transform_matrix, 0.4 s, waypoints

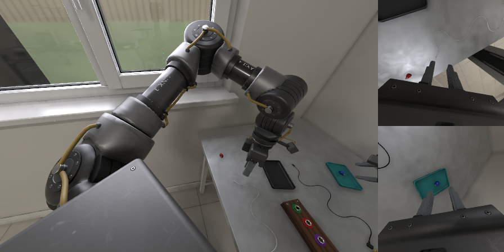R 760 -222 82, 52 26 -82, 73 37 58, 38. L 436 87 108, -22 -4 -98, -94 -24 22, 30. Base. Camera 109 60 529, 53 54 -65, 71 -70 0
right matrix: -0.453 0.726 0.516 0.760 0.891 0.372 0.259 -0.222 -0.004 0.578 -0.816 0.082; gripper: 0.038
left matrix: 0.247 -0.945 -0.216 0.436 -0.969 -0.244 -0.039 0.087 -0.016 0.219 -0.976 0.108; gripper: 0.030
base: 0.000 0.000 0.000

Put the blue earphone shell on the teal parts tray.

right matrix: -0.454 0.729 0.512 0.747 0.891 0.371 0.261 -0.229 0.000 0.575 -0.818 0.122
left matrix: 0.244 -0.945 -0.216 0.436 -0.970 -0.242 -0.039 0.087 -0.016 0.219 -0.976 0.108
